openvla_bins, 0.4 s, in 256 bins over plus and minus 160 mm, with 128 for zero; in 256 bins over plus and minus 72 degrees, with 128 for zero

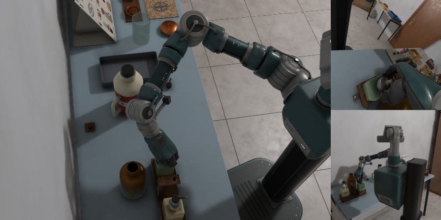R -3 159 1325, -6 52 85, 72 61 -32, 33, tips 14 23 124, 24 71 126, 6 70 125, -10 43 56, -22 42 51. Base. Camera 1357, 6 -52 -85

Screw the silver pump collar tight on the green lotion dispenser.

130 128 128 133 87 61 124 128 124 128 128 134 128 128 133 128 128 126 132 128 127 132 128 128 128
